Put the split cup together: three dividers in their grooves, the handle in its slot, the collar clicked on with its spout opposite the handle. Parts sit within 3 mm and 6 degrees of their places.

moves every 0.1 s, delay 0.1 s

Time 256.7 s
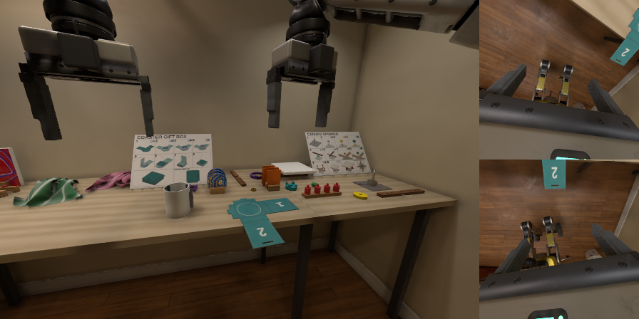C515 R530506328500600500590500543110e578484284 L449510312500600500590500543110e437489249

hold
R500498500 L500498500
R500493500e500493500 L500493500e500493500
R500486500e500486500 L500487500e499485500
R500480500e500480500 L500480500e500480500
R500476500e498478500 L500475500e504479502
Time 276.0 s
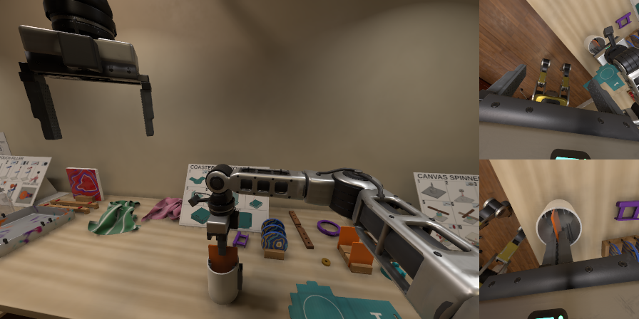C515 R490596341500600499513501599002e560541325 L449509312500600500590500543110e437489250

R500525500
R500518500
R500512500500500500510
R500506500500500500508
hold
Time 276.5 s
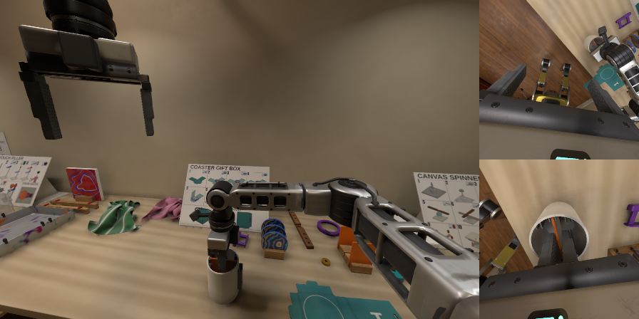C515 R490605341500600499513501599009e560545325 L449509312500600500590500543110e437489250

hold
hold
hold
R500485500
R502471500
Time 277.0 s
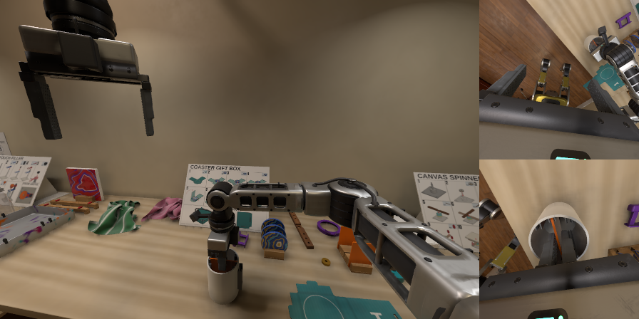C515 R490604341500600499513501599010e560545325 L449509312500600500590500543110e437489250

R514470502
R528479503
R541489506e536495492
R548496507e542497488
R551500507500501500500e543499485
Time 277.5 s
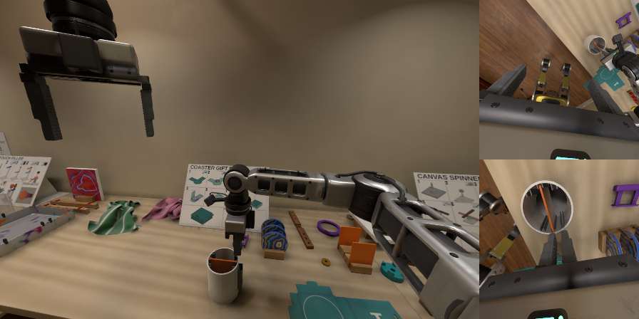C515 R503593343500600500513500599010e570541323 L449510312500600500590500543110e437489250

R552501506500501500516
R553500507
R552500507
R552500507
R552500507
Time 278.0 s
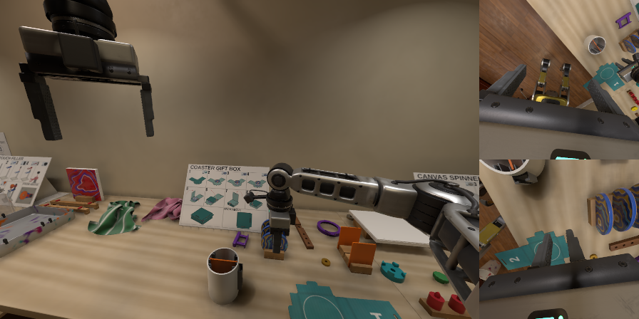C515 R531593347499600500513500599026e592542314 L449510312500600500590500543110e437489250

R552500507
R552500507
R552500508
R552500508
R552500507
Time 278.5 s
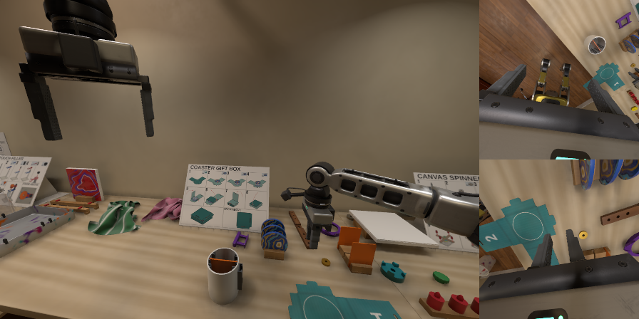C515 R561593352500600500513500599026e609544298 L449510312500600500590500543110e437489250

R552500507
R552500507500501499500
R552500507
R552500507
R550501507
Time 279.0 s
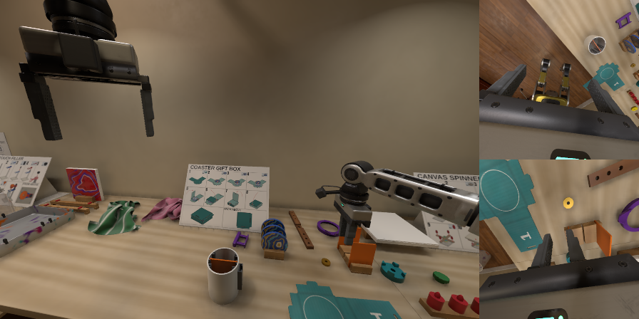C515 R586593355500600500514500599026e615545290 L449510312500600500590500543110e437489250

R539504505
R526507504
R513505502
R505502501
hold
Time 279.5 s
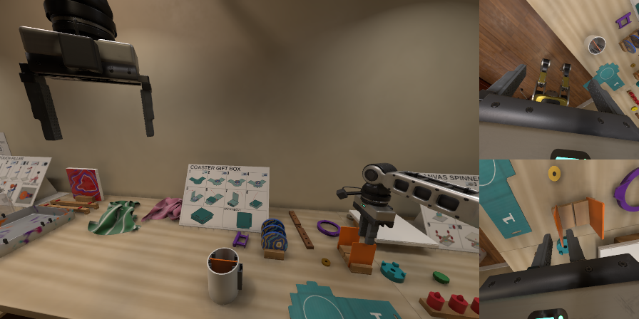C515 R602595357500600500514500599026e617545287 L449510312500600500590500543110e437489250

hold
hold
hold
R499500499
hold
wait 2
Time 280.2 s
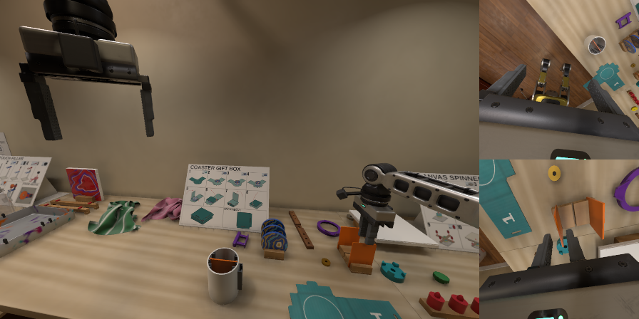C515 R601595357500600500514500599026e617545287 L449510312500600500590500543110e437489250

R500510500
R500519500
R500522500
R500518501
R499511500
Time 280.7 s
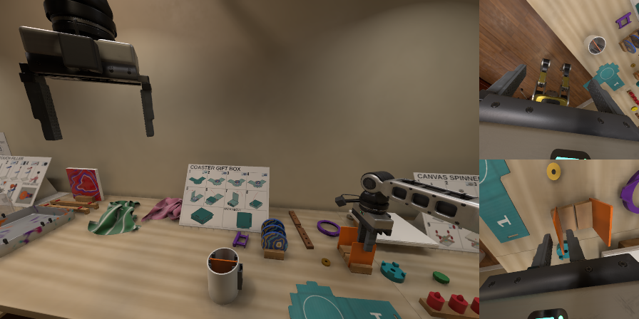C515 R601603357500600500514500599026e617546287 L449510312500600500590500543110e437489250

hold
hold
R501500500500500501474
hold
hold
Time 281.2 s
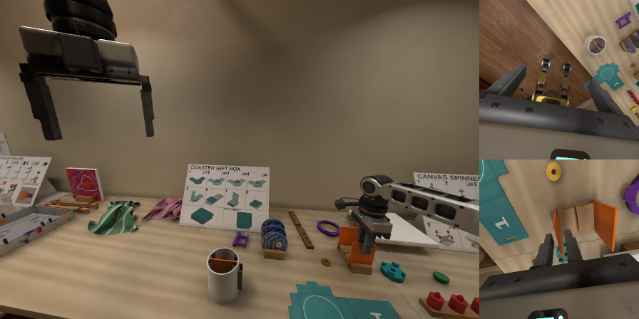C515 R601604357499600500514500599005e617546287 L449510312500600500590500543110e437489250

hold
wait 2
R500483500
R500465500
R499452500
R498448500
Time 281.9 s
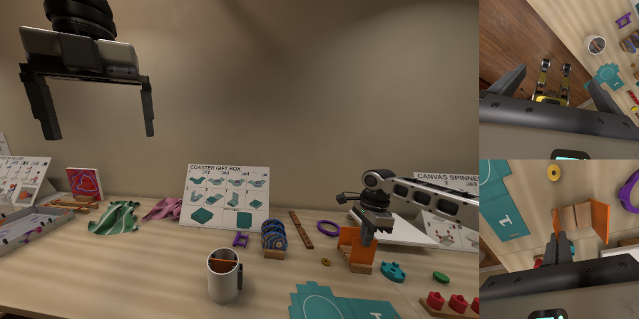C515 R601597357499600500514500599002e617545287 L449510312500600500590500543110e437489250

R489449499500500499500
R478456496
R463473493
R451490492500500499500
R446499491499500499500
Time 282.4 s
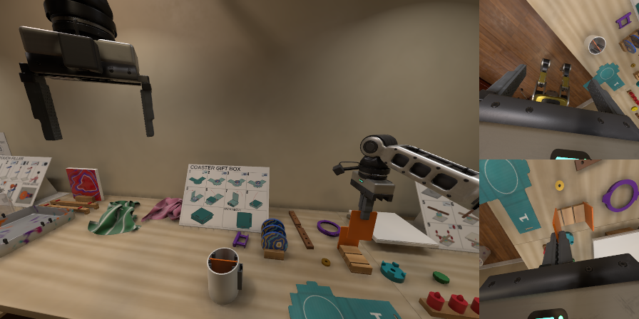C515 R590574355501600500514500599002e614543292 L449510312500600500590500543110e437489250

R445500490499500499500
R445500490499500499500
R445500490e483496520
R445500490500499499500e480493522
R445499490500499499500
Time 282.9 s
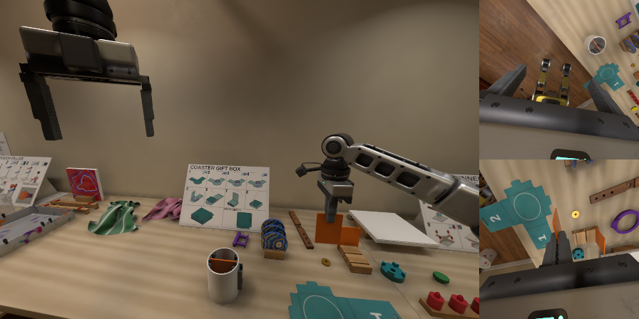C515 R561574350503600500514500599002e605542302 L449510312500600500590500543110e437489250

R445499490
R445500491500500499500
R445500491
R445500490499500499500e463488523
R446500490499500499500e462485520
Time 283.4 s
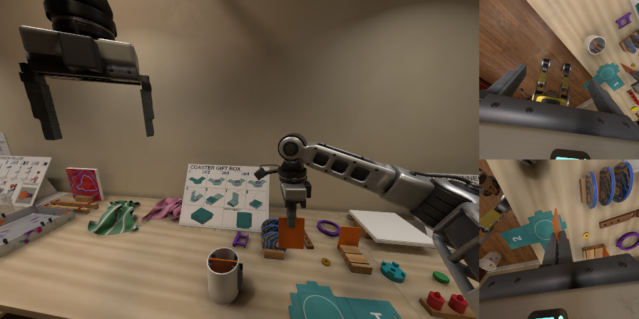C515 R534573345506600500514499599002e592540314 L449510312500600500590500543110e437489250

R446499491500500499500e459480517
R445500491e456483515
R446499490500500499500
R446499490
R448500491
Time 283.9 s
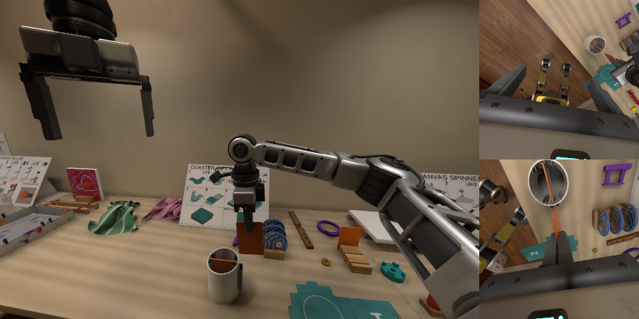C515 R502573339509600499514500599002e564531324 L449510312500600500590500543110e437489250

R461505493500499500500
R476510495
R489508498500500500500
hold
hold
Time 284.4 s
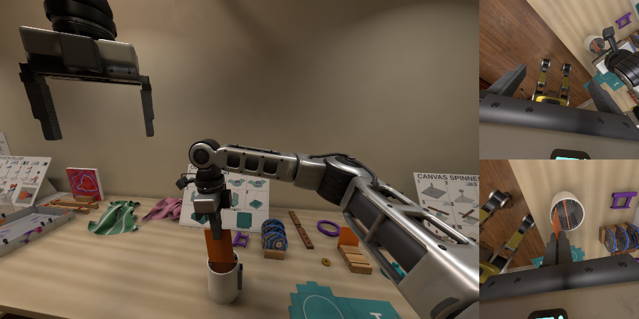C515 R487576336509600499513500599002e552532325 L449510312500600500590500543110e437489250

hold
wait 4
R501505501
R501509502
R501509501500500499500
R500506500
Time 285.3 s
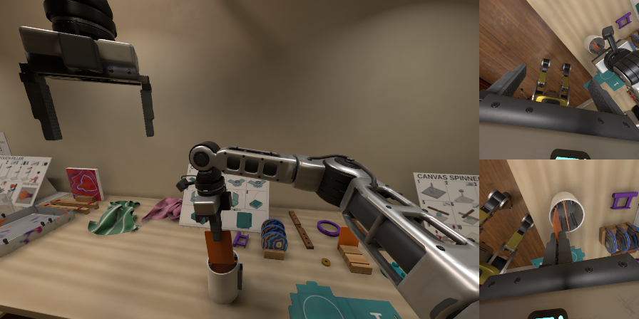C515 R488578337509600499513500599002e553533325 L449510312500600500590500543110e437489250

R499504500
R498503500
R498503500
hold
R499503501
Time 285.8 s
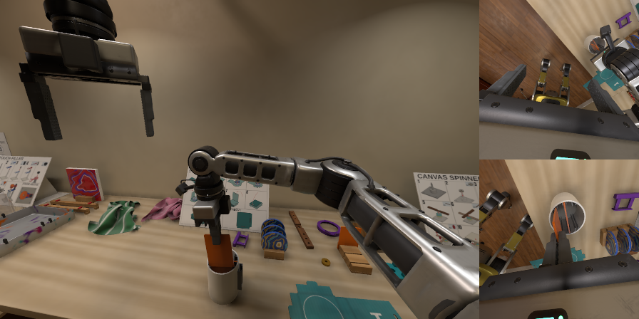C515 R487580337510599499513500599002e552534325 L449510312500600500590500543110e437489250

R500504500500500501500
R502505500501500503500
R504505499501500504500
hold
R501501500500500501500
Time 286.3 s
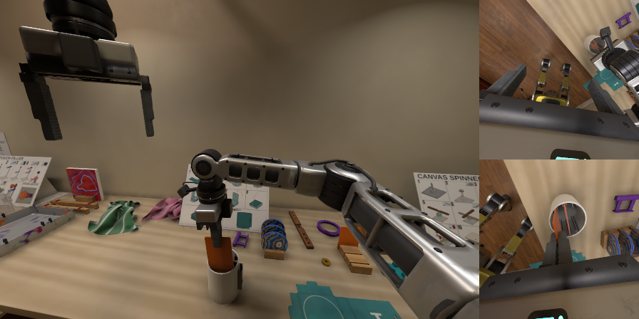C515 R488583336506600500513499599002e555536325 L449510312500600500590500543110e437489250

hold
hold
R502505500500500503500e508499499
R504511500501500505500e515503499
R504517500501500504500
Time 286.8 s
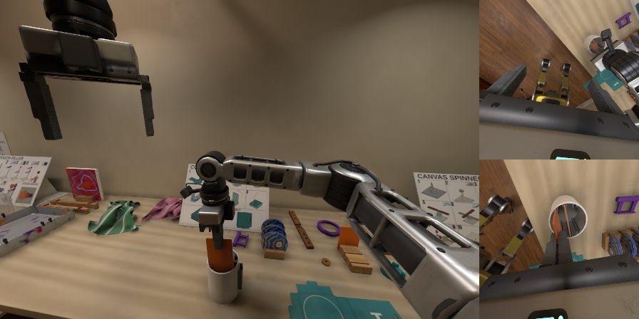C515 R489585337502600500513500599002e559536325 L449510312500600500590500543110e437489250

R502522500500500503500
R501528500
R500531500
R500530500
R500526499
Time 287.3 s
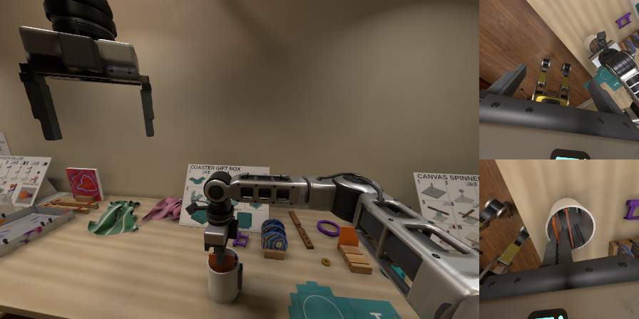C515 R489599337500600500513500599002e561544325 L449510312500600500590500543110e437489250

R500519499
R500513500500500500510
R500507500500500500508
hold
hold
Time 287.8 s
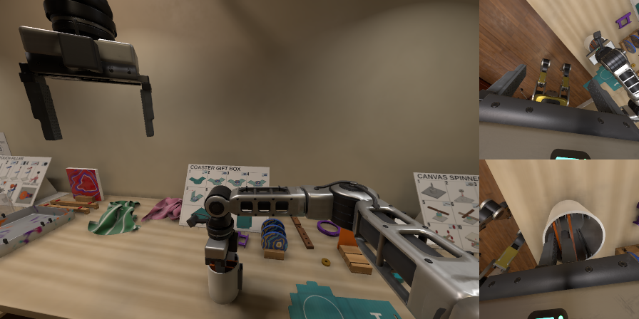C515 R489605336500600500513500599010e561547325 L449510312500600500590500543110e437489250

hold
hold
R500483500
R503469501
R516469506e515483497
R531480511
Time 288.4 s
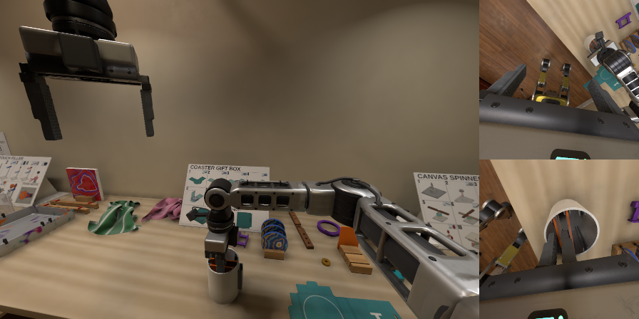C515 R490597337499600500513500599010e563542325 L449510312500600500590500543110e437489250

R543490515
R550497517
R553500518
R554500519500501499516
R553500519
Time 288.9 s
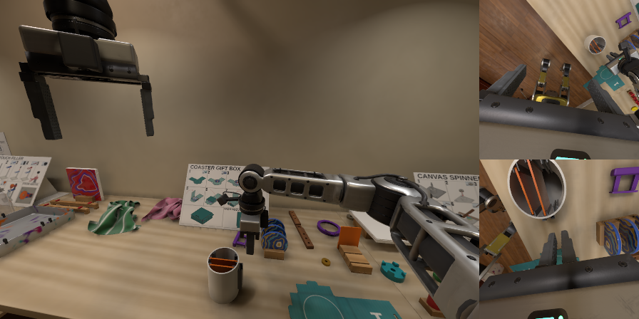C515 R512593344499600500513500599010e580542320 L449510312500600500590500543110e437489250

R553500518e534499480
R553500518500500500500
R553500519
R553501519
R553500519
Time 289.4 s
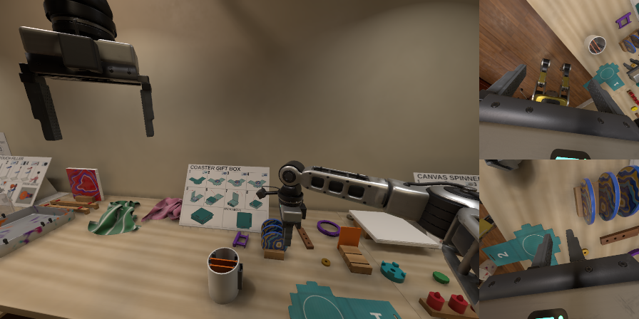C515 R543593356499600500514500599026e600543308 L449510312500600500590500543110e437489250

R553500518
R553500518
R553500518
R554500519
R553500519
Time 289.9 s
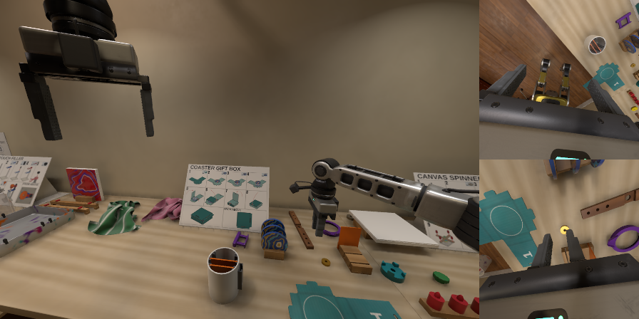C515 R571593365499600500514500599026e606544302 L449510312500600500590500543110e437489250

R553500518
R553500518e497497503
R551501518500500499500e492495507
R540504515
R528506511
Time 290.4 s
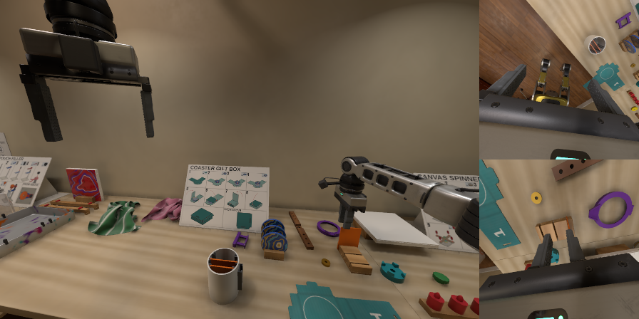C515 R597594374499600499514501599026e605544303 L449510312500600500590500543110e436489249

R514505506
hold
hold
hold
R500510500
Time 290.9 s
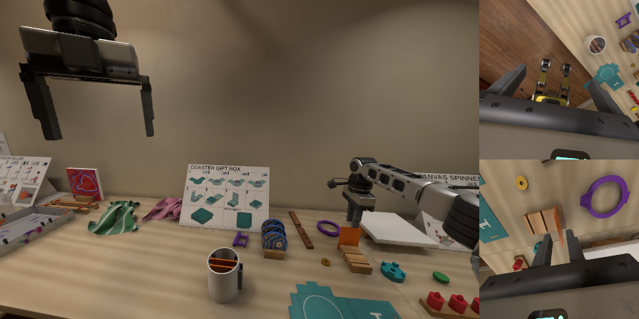C515 R604595377500600500514500599026e603544305 L449510312500600500590500543110e437489250

R500519500
R499522500
R499519501
R500511500
R500504500
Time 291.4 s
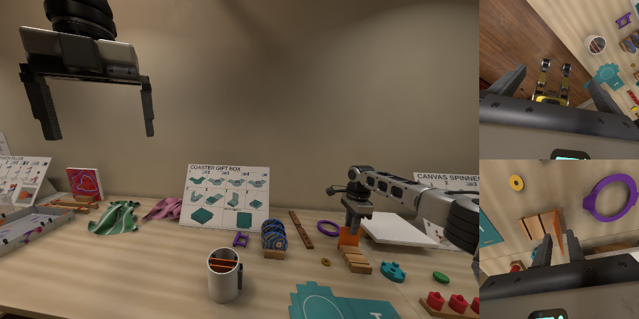C515 R604604377500600500514500599026e603546305 L449510312500600500590500543110e437489250

hold
R500500500500500500474
hold
hold
hold
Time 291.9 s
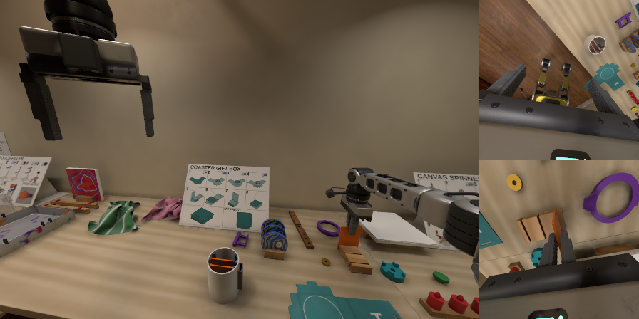C515 R604604377500600500514500599002e603546305 L449510312500600500590500543110e437489250

hold
hold
R499484500
R499467500
R500454500
R499450500
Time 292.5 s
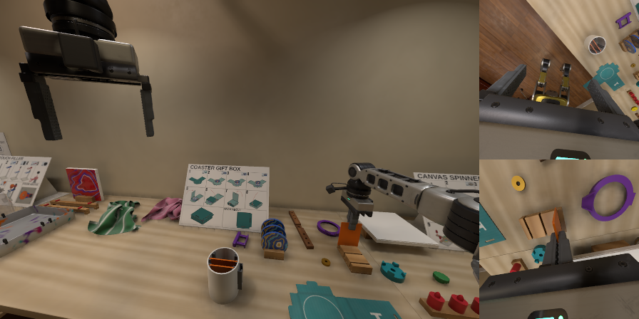C515 R604595377500600500514500599002e603544305 L449510312500600500590500543110e437489250

R493450499
R485456496
R470471492500500499500e501490498
R456487489500500498500
R450496487
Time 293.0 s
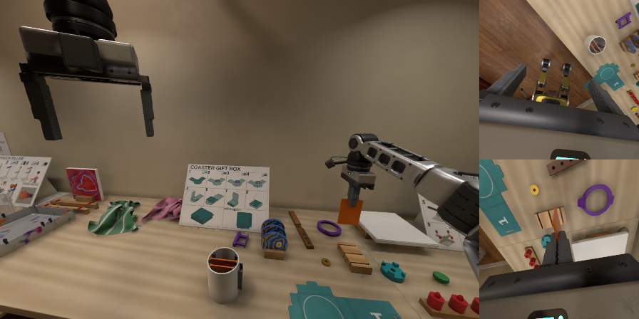C515 R597575376500600501514499599002e602538306 L449510312500600500590500543110e437489250

R449500486499500499500
R449500487
R448501487499500499500
R448500487
R449500487
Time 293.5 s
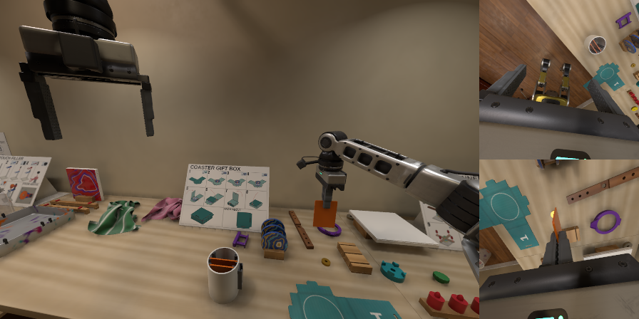C515 R568573368504600500514499599002e599538308 L449510312500600500590500543110e437489250

R449500487499500499500e484495512
R449500487e480492514
R449499487500500499500
R449500487500500499500
R449500487
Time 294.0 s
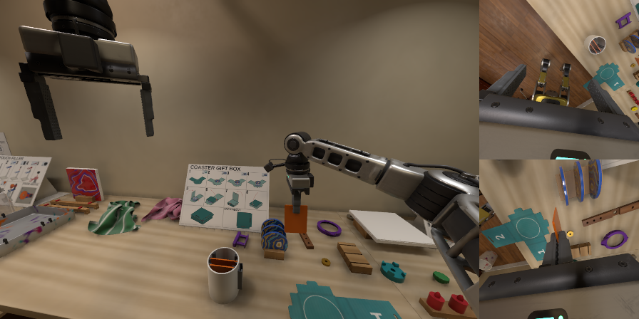C515 R541573361506600500514499599002e588536315 L449510312500600500590500543110e437489250

R449500487499499499500
R449500487
R449499487500500499500e464494513
R449499487500500499500e461491511
R449499487500500499500
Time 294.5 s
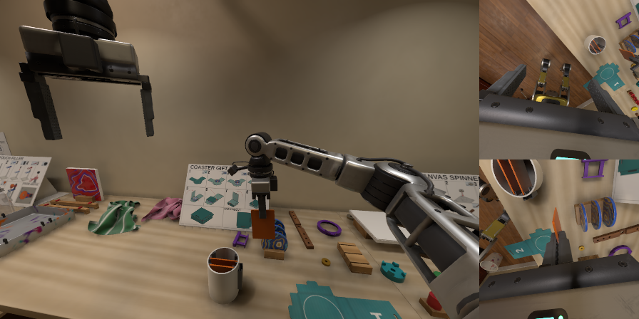C515 R513573353509600499513500599002e569533323 L449510312500600500590500543110e437489249

R450500487
R453501488500500499500e459494504
R464505491e468491501
R478509494e481494500
R491507498
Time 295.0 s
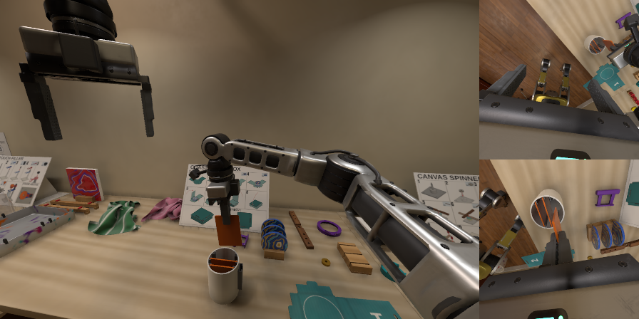C515 R491575347511599499513500599002e552530324 L449510312500600500590500543110e437489250

R498503500
hold
hold
R500504500
R500509500
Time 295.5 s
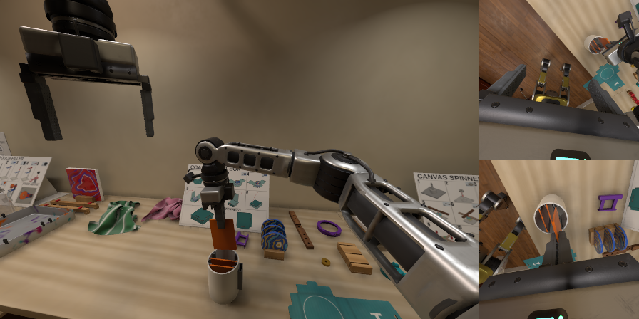C515 R489576347510599499513500599002e551530324 L449510312500600500590500543110e437489250

R500510500
R500507500499500500500
R499504500
R498502501
R498502501
